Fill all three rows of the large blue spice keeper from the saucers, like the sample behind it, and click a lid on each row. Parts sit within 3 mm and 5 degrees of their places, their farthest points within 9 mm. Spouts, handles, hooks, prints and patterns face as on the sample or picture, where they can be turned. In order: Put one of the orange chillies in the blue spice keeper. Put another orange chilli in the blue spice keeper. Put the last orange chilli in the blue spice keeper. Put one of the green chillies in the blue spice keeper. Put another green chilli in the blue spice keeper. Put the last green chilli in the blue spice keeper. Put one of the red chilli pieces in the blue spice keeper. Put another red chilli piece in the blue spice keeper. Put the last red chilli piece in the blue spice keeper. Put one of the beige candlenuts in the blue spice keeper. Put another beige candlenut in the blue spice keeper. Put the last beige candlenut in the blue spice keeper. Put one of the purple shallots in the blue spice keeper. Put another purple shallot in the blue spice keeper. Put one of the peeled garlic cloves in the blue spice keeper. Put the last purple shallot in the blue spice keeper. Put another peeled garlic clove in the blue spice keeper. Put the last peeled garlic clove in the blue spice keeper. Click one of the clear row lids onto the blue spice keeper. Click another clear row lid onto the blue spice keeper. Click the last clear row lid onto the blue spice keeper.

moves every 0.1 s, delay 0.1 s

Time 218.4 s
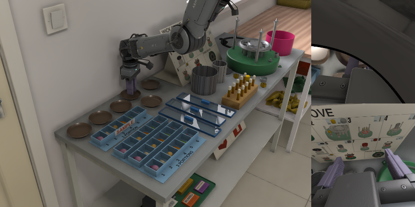C532 R564618629466587535554488583094e659549639 L474677563500600500538500592021e527587499

L500505500
L500502500
hold
hold
L500501500500500500491
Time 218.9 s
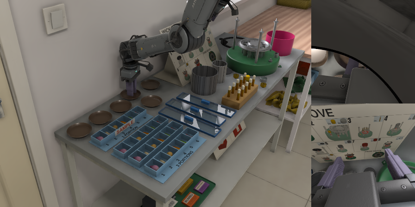C532 R564618629466587535554488583094e659549639 L474679563500600500538500592021e527587499

hold
hold
hold
hold
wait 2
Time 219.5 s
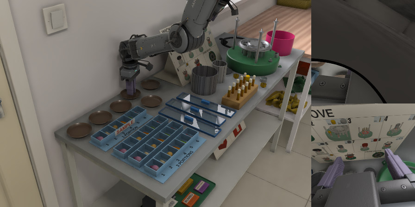C532 R564618629466587535554488583094e659549639 L474678563500600500538500592015e527587499

L502503498500500500497
hold
hold
L502499498
